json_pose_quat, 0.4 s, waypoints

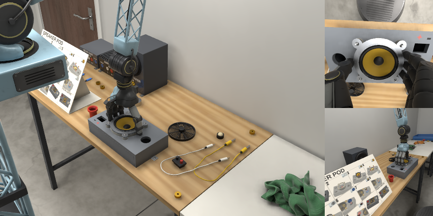R 452 38 94, -1 0 -100, -9 100 0, 135, tips 0 -81 176, 30 72 179, 0 78 178, -30 72 179. Base. Camera -166 -977 996, 51 64 -58, 78 -62 0
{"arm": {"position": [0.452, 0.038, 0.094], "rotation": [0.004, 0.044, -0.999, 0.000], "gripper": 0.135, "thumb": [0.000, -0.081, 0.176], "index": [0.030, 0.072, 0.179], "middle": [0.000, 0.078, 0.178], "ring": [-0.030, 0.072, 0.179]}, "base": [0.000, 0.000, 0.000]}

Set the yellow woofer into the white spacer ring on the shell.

{"arm": {"position": [0.452, 0.037, 0.095], "gripper": 0.151, "thumb": [0.000, -0.090, 0.176], "index": [0.030, 0.085, 0.179], "middle": [0.000, 0.087, 0.178], "ring": [-0.030, 0.084, 0.179]}}
